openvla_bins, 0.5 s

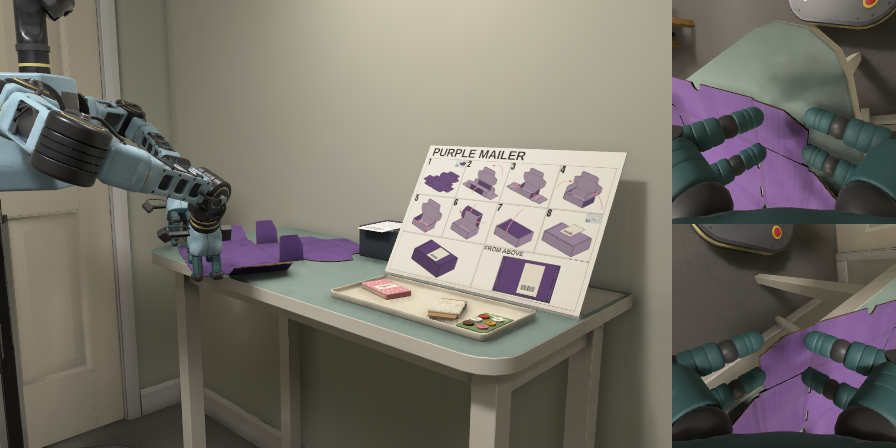R -284 103 1277, -19 76 62, -32 -64 70, 30, tips 19 -23 109, 19 23 109, -19 23 109, -19 -24 109. L -390 56 1541, 19 93 -32, -31 37 88, 29, tips 19 23 109, 19 -23 109, -19 -23 109, -19 23 108. Base. Camera 1126, 0 -98 -17

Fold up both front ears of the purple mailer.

127 112 128 141 128 133 69 128 128 128 128 128 128 128 128 128 128 129 128 130 113 123 115 127 121 69 128 128 128 128 128 128 128 128 128 128 128 128 128 128 128
